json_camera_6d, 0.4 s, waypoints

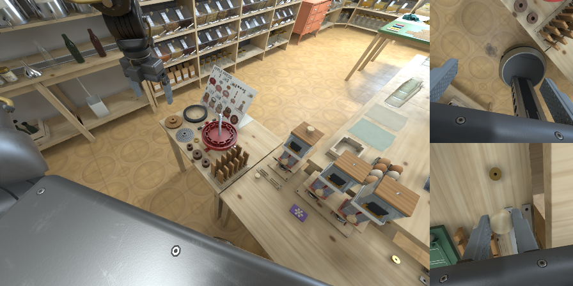R 782 427 533, 1 60 80, 76 -53 39, 28. L -204 -156 525, 0 61 80, 95 26 -20, 110. Base. Camera 832, 0 -60 -80
{"right": {"position": [0.782, 0.427, 0.533], "rotation": [-0.652, -0.603, 0.459, 0.758, -0.525, 0.387], "gripper": 0.028}, "left": {"position": [-0.204, -0.156, 0.525], "rotation": [0.326, -0.752, 0.573, 0.945, 0.260, -0.197], "gripper": 0.110}, "base": [0.000, 0.000, 0.000]}

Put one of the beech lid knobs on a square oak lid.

{"right": {"position": [0.733, 0.302, 0.463], "rotation": [-0.732, -0.543, 0.412, 0.681, -0.585, 0.440], "gripper": 0.020}, "left": {"position": [-0.203, -0.156, 0.525], "rotation": [0.327, -0.752, 0.572, 0.945, 0.260, -0.198], "gripper": 0.110}, "base": [0.000, 0.000, 0.000]}
